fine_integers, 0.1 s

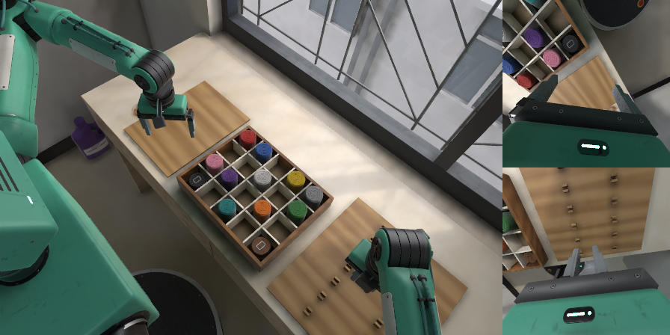R 503 -381 189, 0 0 -100, 1 -100 0, 25. L 433 218 209, 0 0 -100, -70 72 0, 109. Base. Camera 191 -337 935, 38 38 -85, 73 -68 2
50262,-38140,18886,-31415,-143,46,2454,43261,21842,20890,11841,-29060,21,10853,0,0,0

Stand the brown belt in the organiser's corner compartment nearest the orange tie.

done
